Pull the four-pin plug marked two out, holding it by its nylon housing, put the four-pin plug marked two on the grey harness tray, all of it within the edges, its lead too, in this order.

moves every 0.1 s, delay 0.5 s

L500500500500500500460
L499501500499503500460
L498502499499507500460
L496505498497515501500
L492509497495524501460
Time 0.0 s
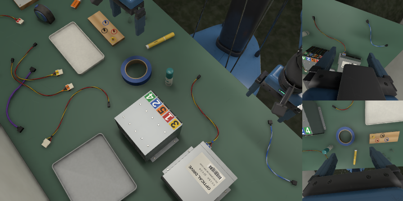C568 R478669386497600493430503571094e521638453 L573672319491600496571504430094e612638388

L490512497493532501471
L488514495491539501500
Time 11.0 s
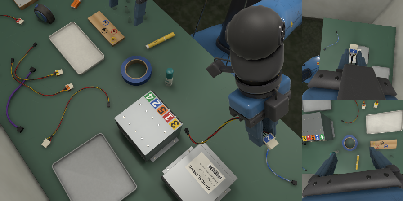C568 R477658385486596475429507570094e524640458 L551629285529586459419500442023e581613364

hold
hold
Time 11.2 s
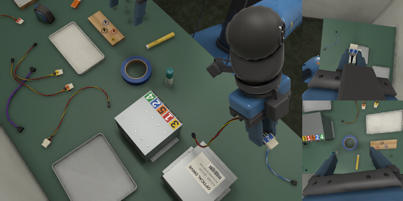C568 R477658385486596475429507570094e524640458 L551629285529586459419500442023e581613364

hold
hold
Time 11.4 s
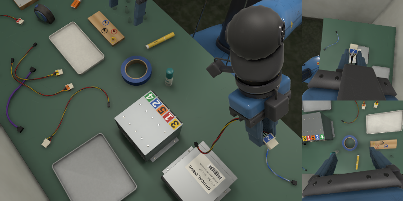C568 R477658385486596475429507570094e524640458 L551629285529586459419500442023e581613364

hold
hold
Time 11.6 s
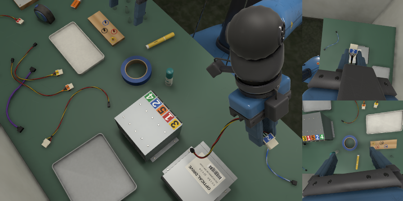C568 R477658385486596475429507570094e524640458 L551629285529586459419500442023e581613364

hold
hold
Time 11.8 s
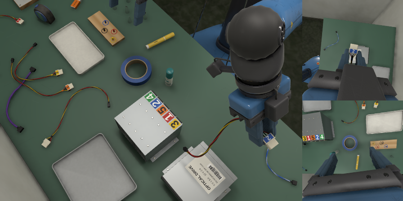C568 R477658385486596475429507570094e524640458 L551629285529586459419500442023e581613364

hold
hold
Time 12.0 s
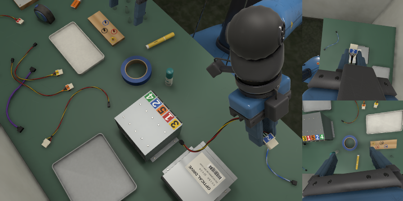C568 R477658385486596475429507570094e524640458 L551629285529586459419500442023e581613364

hold
hold
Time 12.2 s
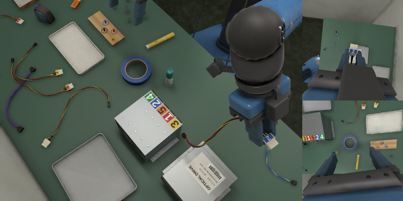C568 R477658385486596475429507570094e524640458 L551629285529586459419500442023e581613364

hold
hold
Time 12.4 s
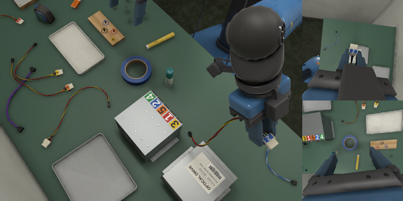C568 R477658385486596475429507570094e524640458 L551629285529586459419500442023e581613364

hold
hold
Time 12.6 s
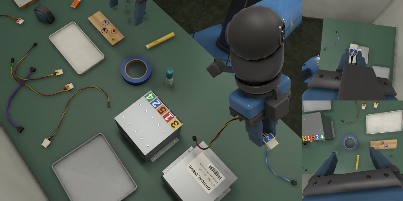C568 R477658385486596475429507570094e524640458 L551629285529586459419500442023e581613364

hold
hold
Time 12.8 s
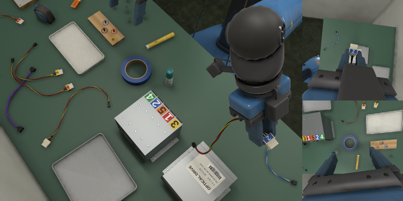C568 R477658385486596475429507570094e524640458 L551629285529586459419500442023e581613364

hold
hold
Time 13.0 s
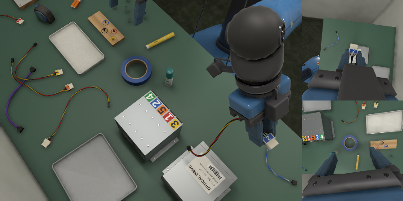C568 R477658385486596475429507570094e524640458 L551629285529586459419500442023e581613364

hold
hold
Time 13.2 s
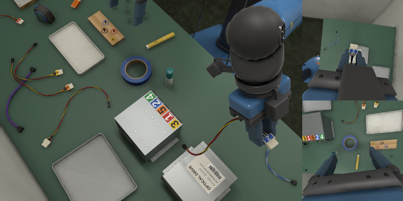C568 R477658385486596475429507570094e524640458 L551629285529586459419500442023e581613364

hold
hold
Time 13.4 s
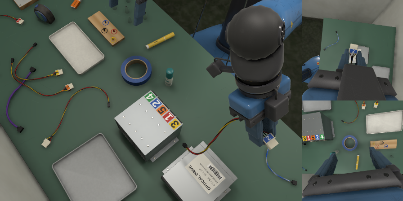C568 R477658385486596475429507570094e524640458 L551629285529586459419500442023e581613364

hold
hold
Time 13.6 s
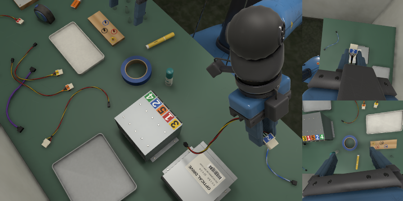C568 R477658385486596475429507570094e524640458 L551629285529586459419500442023e581613364

hold
hold
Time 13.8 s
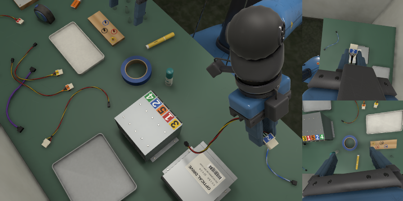C568 R477658385486596475429507570094e524640458 L551629285529586459419500442023e581613364

hold
hold
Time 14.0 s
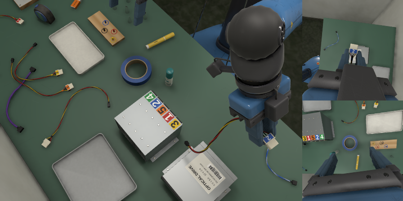C568 R477658385486596475429507570094e524640458 L551629285529586459419500442023e581613364

hold
B503501497
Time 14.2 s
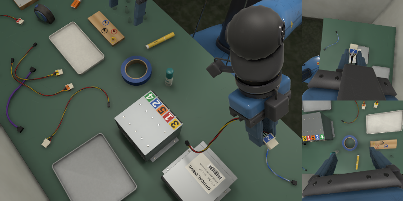C568 R477658385486596475429507570094e524640458 L551629285529586459419500442023e581613364

B508502491
R500500499 B512503486
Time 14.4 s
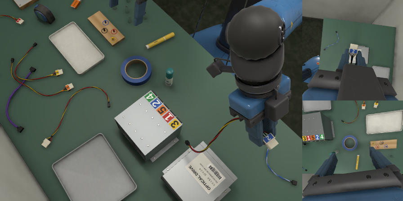C568 R477658385486596475429507570094e524640458 L551629285529586459419500442023e581613364

B517504481
B521505476
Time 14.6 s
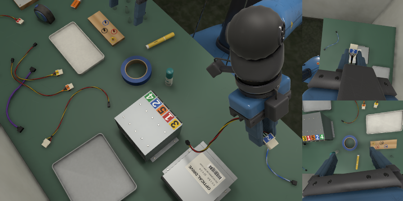C568 R477658385486596475429507570094e524640458 L551629285529586459419500442023e581613364

B525505472
B527506469
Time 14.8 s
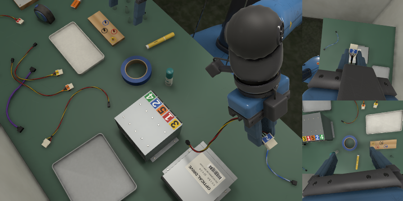C568 R476657385485596475430507571094e524640457 L549629285528586458418499443023e579613363

B530506466
B531507464
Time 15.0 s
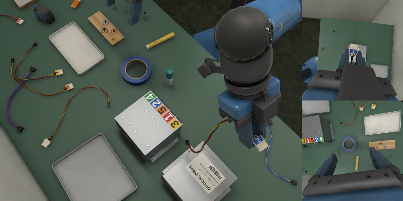C568 R472657385485596476432507573094e522640456 L542629283527586457416499445023e575613360

B532507464
B531507464
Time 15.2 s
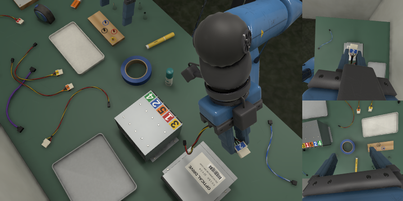C568 R467658385484596477435507576094e519640454 L532629280525586456414499449023e569613356

B531506465
B529506468
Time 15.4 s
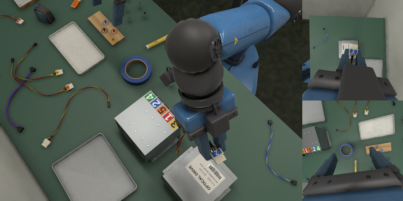C568 R460658386483596478439507579094e516640452 L520629277523586455411500454023e560613352

B526506470
B522505473
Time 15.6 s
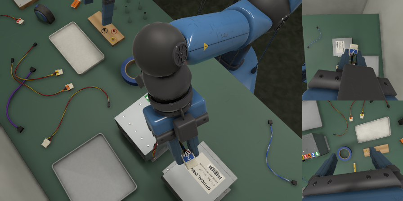C568 R453658387481596478443507582094e513640449 L507629275521586454409500459023e551613347

B519504478
B515503483
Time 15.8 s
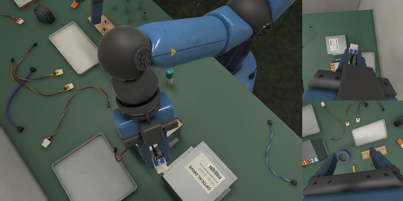C568 R446658388480596480448507585094e509640448 L493629274518586453407500464023e542613343

B511503488
B506502494
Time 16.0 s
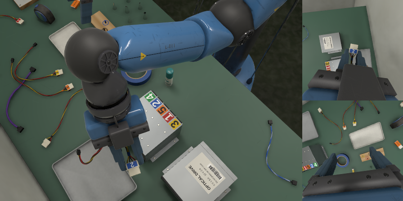C568 R441658389480596480451507587094e507640447 L485629273517586452406500467023e537613342

hold
hold
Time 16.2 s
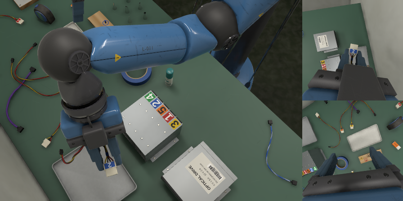C568 R436658391479596481455507589094e505640446 L475629273515586452404500471023e530613339

hold
hold
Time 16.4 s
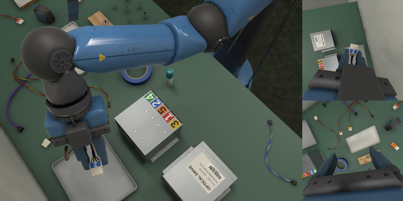C568 R433658392478596482457507590094e502640444 L469629273513586451404500473023e524613337

hold
hold
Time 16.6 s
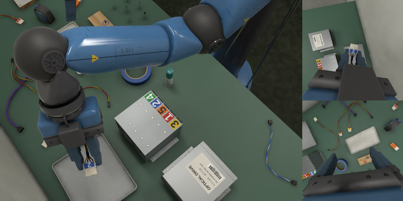C568 R432658391478596482457507590094e502640444 L468629273513586451404500473023e523613337

hold
hold
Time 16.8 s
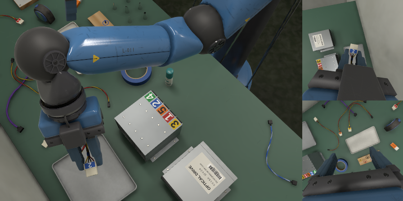C568 R433658392478596482457507590094e502640444 L468629273513586451404500473023e523613337

hold
hold
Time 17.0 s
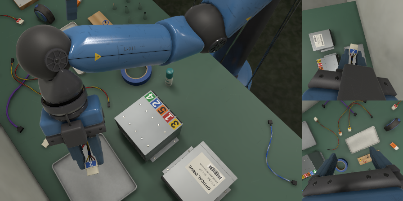C568 R433658392478596482457507590094e502640444 L468629273513586451404499474023e524613337

hold
hold
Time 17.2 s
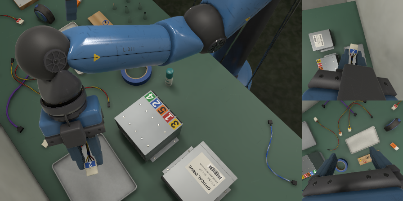C568 R433658392478596482457507590094e502640444 L468629273513586451404500473023e524613337

hold
hold
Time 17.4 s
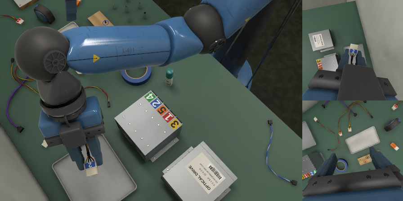C568 R433658392478596482457507590094e502640444 L468629273513586451404500473023e524613337

hold
hold
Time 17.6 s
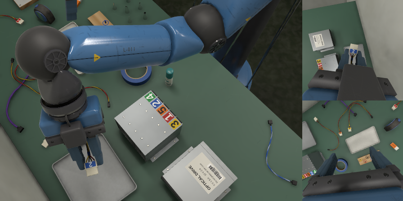C568 R433658392478596482457507590094e502640444 L468629273513586451404499473023e524613337

hold
hold
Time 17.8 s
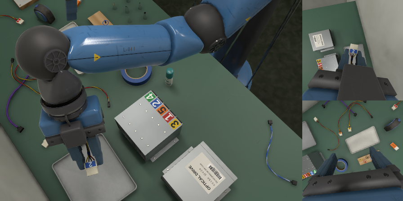C568 R433658392478596482457507590094e502640444 L468629273513586451404500473023e524613337

hold
hold
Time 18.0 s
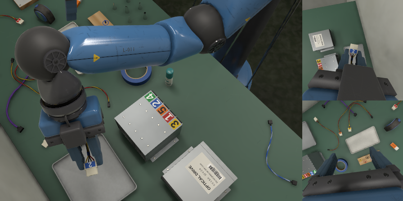C568 R433658392478596482457507590094e502640444 L468629273513586451404500473023e524613337

hold
R500500500
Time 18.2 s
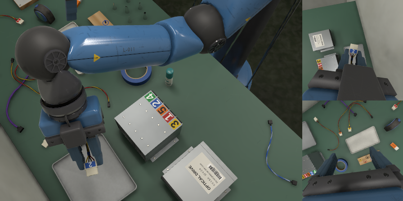C568 R433658392478596482457507590094e502640444 L468629273513586451404500473023e524613337

R500504500e500504500 L500504500e500504500
R500511500e500511500 L500511500e500511500
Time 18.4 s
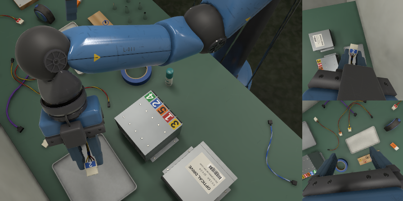C568 R433658392478596482457507590094e502640444 L468629273513586451404500473023e524613337

R501518500e500518500 L500518500e500518500
R500523500e501521501 L500523500e501522501
R500524500e502521501 L500525500e501522501
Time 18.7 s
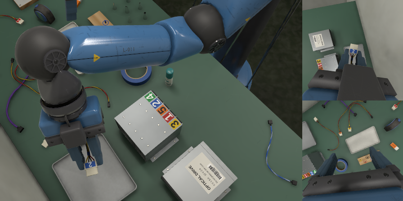C568 R433658392478596482457507590094e502640444 L468629273513586451404500473023e524613337

R500523500e501520501 L500523500e501521501
R501521501e501520500 L501520500e500520500
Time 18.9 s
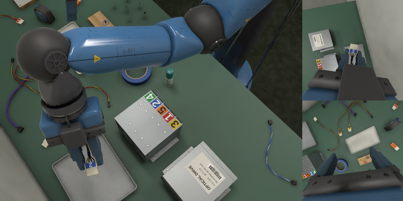C568 R433659392478596482457507590094e502640444 L468631273513586451404500473023e524613337

R501519501e500520500 L501518501e500520500
R500518500e499520500 L500518500e500519500
